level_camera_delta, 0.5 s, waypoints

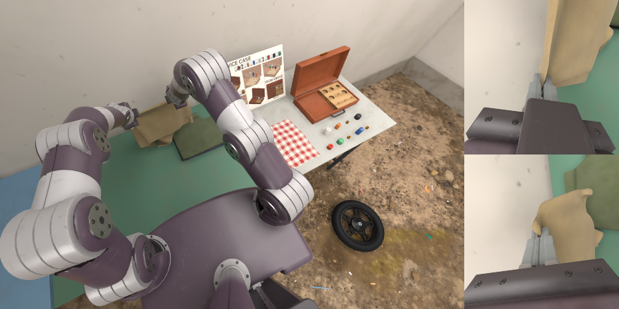R -254 625 614, -30 74 61, 34 68 -65, 4. L -436 630 512, -30 75 59, 35 66 -67, 7. Base. Camera 895, 0 89 46, 100 0 0

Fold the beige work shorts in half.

R500515485499500499496 L500515484499500500499 B500500500
